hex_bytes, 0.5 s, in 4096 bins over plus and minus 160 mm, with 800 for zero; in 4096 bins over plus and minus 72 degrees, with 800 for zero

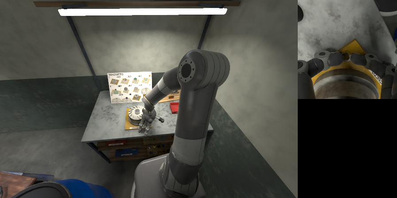R 6 731 442, 0 100 0, -56 0 -83, 12, tips 0 -20 157, 30 99 175, 0 16 160, -30 95 176. Camera 752, 0 70 71, 100 0 0

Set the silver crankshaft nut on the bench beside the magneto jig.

7FF7F9742800800800BED8007278158008C877F8008FB8168008EA778
